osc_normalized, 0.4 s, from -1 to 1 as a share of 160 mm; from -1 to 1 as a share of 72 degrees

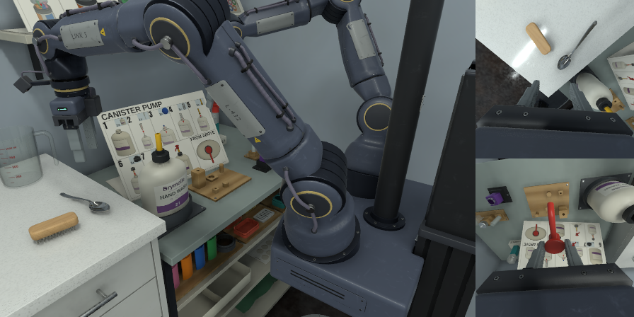R 512 -58 306, 32 -3 -95, 7 100 -1, 36. L 506 373 309, 0 -1 -100, 61 -79 0, 58. Base. Camera -151 708 599, 54 -72 -43, -80 -60 -2

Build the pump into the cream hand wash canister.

[0.054, 0.566, 0.113, 0.000, 0.000, 0.000, 1.00, -0.002, 0.023, -0.001, 0.003, -0.004, 0.007, -0.05, 0.000, 0.000, 0.000]
